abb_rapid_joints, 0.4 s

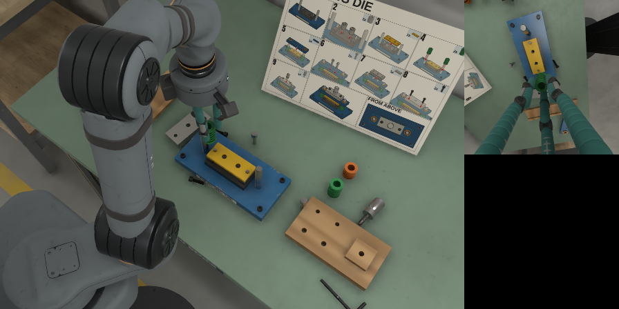R joints 33 -52 9 119 -16 60 -114, 460 8 174, -1 -1 -100, -89 -46 1, 28. Torso joints 784. Camera 111 -365 970, 36 32 -88, 61 -79 -4
MoveAbsJ [32.7,-52.0,9.4,119.4,-16.4,60.4,-114.3], vmax, fine, tool0;
g_MoveTo 28.3;
Set_torso [784.0];

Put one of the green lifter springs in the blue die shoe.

MoveAbsJ [29.5,-52.3,12.0,116.9,-15.7,59.5,-112.7], vmax, fine, tool0;
g_MoveTo 0.0;
